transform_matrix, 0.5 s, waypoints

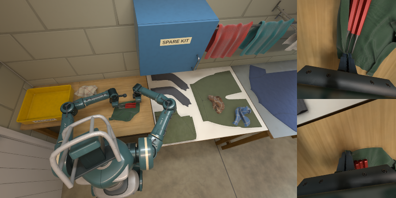R 521 -185 14, 0 0 -100, -100 -1 0, 2. L 482 2 26, 0 1 -100, -100 -1 0, 3. Base. Camera -56 -201 1080, 49 -6 -87, -9 -100 2
right matrix: 0.007 -1.000 0.000 0.521 -1.000 -0.007 0.003 -0.185 -0.003 0.000 -1.000 0.014; gripper: 0.002
left matrix: 0.012 -1.000 -0.004 0.482 -1.000 -0.012 0.010 0.002 -0.011 0.004 -1.000 0.026; gripper: 0.003
base: 0.000 0.000 0.000

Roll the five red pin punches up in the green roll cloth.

right matrix: 0.007 -1.000 0.009 0.519 -1.000 -0.007 0.002 -0.185 -0.002 -0.009 -1.000 0.016; gripper: 0.001
left matrix: 0.012 -1.000 0.005 0.484 -1.000 -0.012 0.010 0.003 -0.010 -0.005 -1.000 0.029; gripper: 0.000
